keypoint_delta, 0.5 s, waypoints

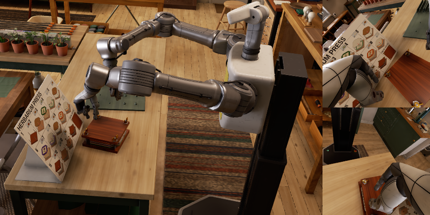R -160 914 1461, -14 97 22, 48 26 -84, 12, tips 15 31 134, 16 71 136, 7 47 80, -11 43 71. L -245 909 1277, 23 97 -11, 86 -25 -44, 12, tips 15 -31 134, 16 -71 135, 7 -47 78, -11 -43 71. Base. Camera 1107, 3 55 83, 100 -6 0

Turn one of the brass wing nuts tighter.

R442548521458500441488500480t500500500i500500500m500500501r500500500 L577550483505500557507498519t500500500i500501500m500500501r500500501 B500500500
